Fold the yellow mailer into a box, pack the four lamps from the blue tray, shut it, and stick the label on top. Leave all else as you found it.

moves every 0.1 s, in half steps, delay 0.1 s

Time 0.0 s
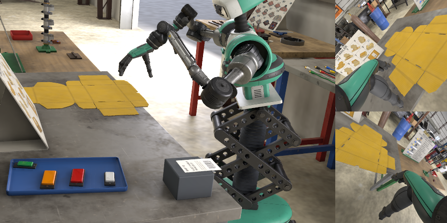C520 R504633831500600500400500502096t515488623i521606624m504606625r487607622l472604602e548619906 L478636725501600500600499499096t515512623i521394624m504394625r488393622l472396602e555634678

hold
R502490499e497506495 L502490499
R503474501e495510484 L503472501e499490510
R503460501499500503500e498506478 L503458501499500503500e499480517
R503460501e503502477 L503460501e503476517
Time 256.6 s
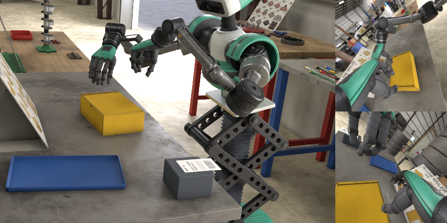C520 R456631673497597474482474405069t515507624i521590625m504591625r488592622l472588609e481630779 L486613662492600505582509444027t515473624i523432625m506430625r490459566l479461559e569615615

R579490425484484500500t500513500i500489500m500488500r500489500l500489500 L497424429500474500500i500499500
R579488425484484500500t500504500i500489500m499488500r500489500l500495500 L496424430500474500500r500500501
R579488425484482500500t500502500i500495500m499495500r500490500l500496500 L496422430498474501500
R576490424484482500500t500502500i500495500m500495500r500495500 L497422429497474499500
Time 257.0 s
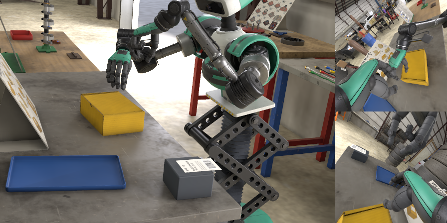C520 R473629656501593464494464407046t515516625i521577626m504577625r488578622l472579610e484633769 L485596647491600504592509461029t514475624i523431625m506431625r490460566l479461560e567608614

R576490424484484500500r500497500 L498428434499476498500
R579488425484484500500i500497500 L497456460500484500500
R579488425484484500500t501511498i500492499m500496499e516486453 L499484487
R578488423484484500500t500501500i500499500m499500500e504466460
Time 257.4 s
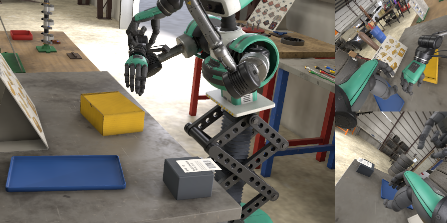C520 R489627639506589454505454412038t515521624i521573625m504574625r488575622l472577609e489632757 L484586637492600503596509473029t514475624i523431625m506431625r490460566l479461560e565603615

R576488424482484501500i500501500m500501500e501454462
R577490426482484501500e503450458
R573490431484486500500e509450457
R544496457491492501500t500499500e509470472
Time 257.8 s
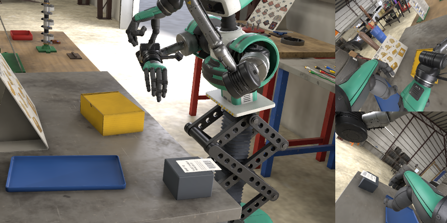C520 R506625622511583445516444419039t515520624i521574625m504575625r488575622l472577609e490622748 L484586637492600503596509472029t514475624i523431625m506431625r490460566l479461560e565603615

R514498485e504490491
hold
hold
hold
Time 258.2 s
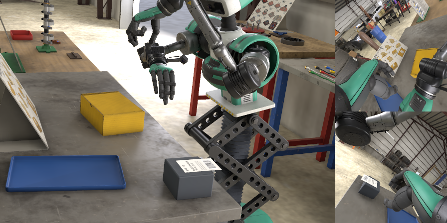C520 R508625620511582444517443420040t515520624i521574625m504575625r488575622l472577609e490621747 L484586637492600503596509472029t514475624i523431625m506431625r490460566l479461560e565603615

hold
hold
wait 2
B500503503
B499513512
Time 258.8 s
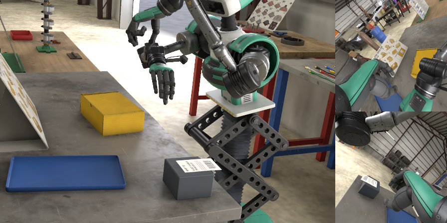C520 R508625620511582444517443420040t515520624i521574625m504575625r488575622l472577609e490621746 L484586637491600503596509472029t514475624i523431625m506431625r490460566l479461560e565603615

L504500495 B498526524
B497536535
B497541540
B497541540
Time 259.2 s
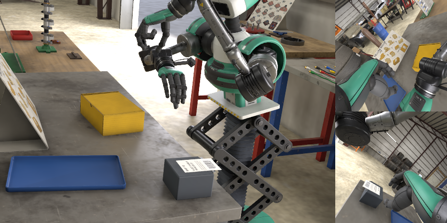C520 R523625603516582445523443421040t515519624i521574625m504575625r488575622l472577609e497621725 L499586619491600502598509480029t514475624i523431625m506431625r490460566l479461560e584603601

B497536535
B498526526
B499513513
hold
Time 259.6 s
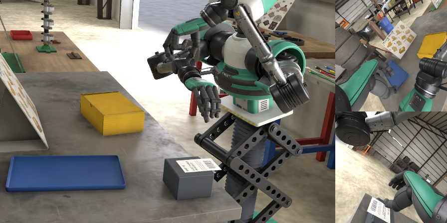C520 R543625585520582447531443424040t515519624i521574625m504575625r488575622l472577609e503621708 L517587598491600502599509489029t514475624i523431625m506431625r490460566l479461560e600603591

hold
hold
hold
hold
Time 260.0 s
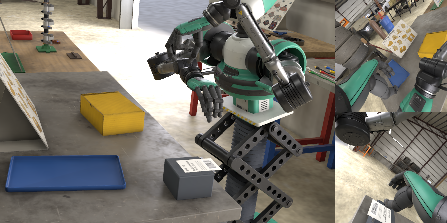C520 R542624586521582447530443424040t515519624i521574625m504575625r488575622l472577609e503621708 L516586599491600501599509489029t514475624i523431625m506431625r490460566l479461560e600603591

hold
hold
hold
Rt500498501i500504501m500497499r500499500
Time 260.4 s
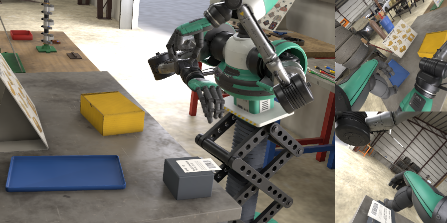C520 R542625586521582447530443424040t515519624i521574625m504575625r488575622l472577609e503621708 L517586599491600501599509489029t514475624i523431625m506431625r490460566l479461560e600603591

Rt500489502i498513502m500484490r500492497l501496499
Rt500478501i496522501m501473473r501475482l504479493
Rt500473498i495524498m502475462r502465458l506466476
Rt500479496i496518496m502485465r502476452l506468457
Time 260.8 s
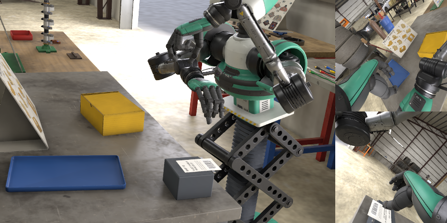C520 R542625586521582447530443424054t515503626i518592627m505552606r488557611l475563606e503621708 L517586599491600501599509489029t514475624i523431625m506431625r490460566l479461560e600603591

Rm501495477r501491465l503483462
Rr501499488l501497476
Rm500500495r500500498
Rr500500498
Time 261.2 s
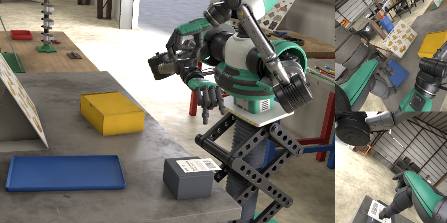C520 R542625586521582447530443424071t515488623i515605624m506543576r490539569l479538562e503621708 L517586599491600501599509489029t514475624i523431625m506431625r490460566l479461560e600603591

Rr500500498l500500498
Rm500500499r500500498
Rr500501499l500500499
Rr500501499
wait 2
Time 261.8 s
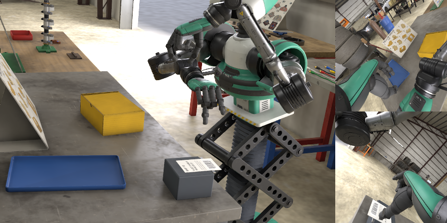C520 R542625586521582447530443424071t515488623i515605624m506543574r490540566l479539560e503621708 L517586599491600501599509489029t514475624i523431625m506431625r490460566l479461560e600603591

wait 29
Rt500510502i500497501
Rt500515502i500491502
Rt500515501i500488501
Rt500506500i500490500
Rt500503500
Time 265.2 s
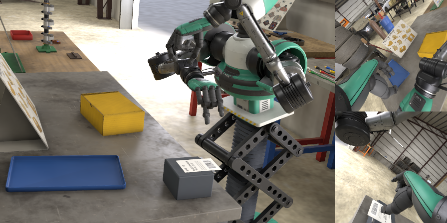C520 R542625586521582447530443424049t515503624i515591626m506543574r490540566l479539560e503621708 L517586599491600501599509489029t514475624i523431625m506431625r490460566l479461560e600603591

Rt500505500i500501500r500500499
R500504500t500514500i500496501m500500497r500500497l500501498
R499522503493500497500t500506500i500495500m500501500r500500499l500501500e491510512
R496542505488500496500t500508500i500492499m500500501r500500501e486518523
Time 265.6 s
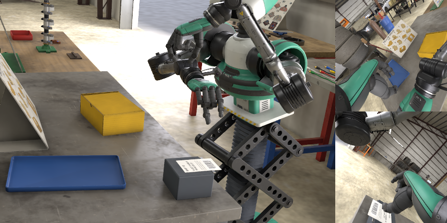C520 R542626586521581445530441425038t515512624i515588626m506544573r490540565l479539558e503621709 L517586599491600501599509489029t514475624i523431625m506431625r490460566l479461560e600603591

R492552507485500495500t500509500i500493499l500500501e485522525
R494550506484500493500t500510500i500490500r500500501e488522523
R496552505486500492500t500509500i500488500e491522520
R496552505487500494500t500502500i500489500e496522516
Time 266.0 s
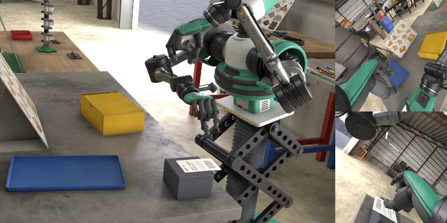C520 R541637587525573437527432432023t515521624i515576626m506543574r490540566l478539559e500626714 L517586599491600501599509489029t514475624i523431625m506431625r490460566l479461560e600603591

R493550504487500494500t500502500i500494500e505534516
R495548503487500494500i500497499e521558515
R498546497488500496500t501508498i501492498m500500498r500500498l501500499e537574508
R501540490491500496500t500501500i500498500m500500499r499500500l501500500e545566501
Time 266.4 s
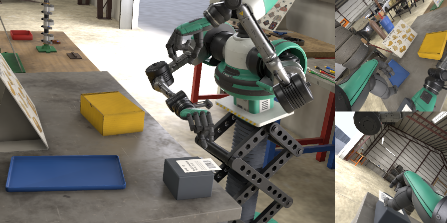C520 R540648587528566430524425439016t515524624i516568625m506543574r490540566l479539559e504637717 L517586599491600501599509489029t514475624i523431625m506431625r490460566l479461560e600603591

R503532486495502499500t500505499i500495499m500500499r500500499l500500499e538540493
R507524484t500498501i499503501m500500501r500500501l500500501e528516488
R508520481e522506482
R509518480t500497501e521504480
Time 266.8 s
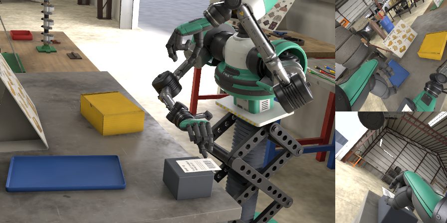C520 R541654583528564429523423440015t515526624i515568625m506543574r490540566l479539560e511643714 L517586599491600501599509489029t514475624i523431625m506431625r490460566l479461560e600603591

R508518479e523502479
R508516481t500499500e522500482
R505508490e513498490
R503502498500500500500e502498496
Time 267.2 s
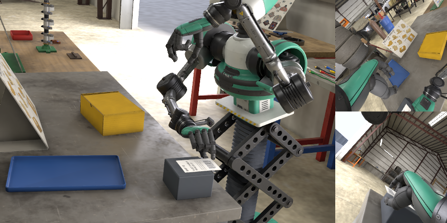C520 R543657580528564429523423440017t515524625i515569625m506543574r490540566l479539560e515643711 L517586599491600501599509489029t514475624i523431625m506431625r490460566l479461560e600603591

R500500500
Rt500504500i500497500
Rt500506500i500495500
Ri500495500
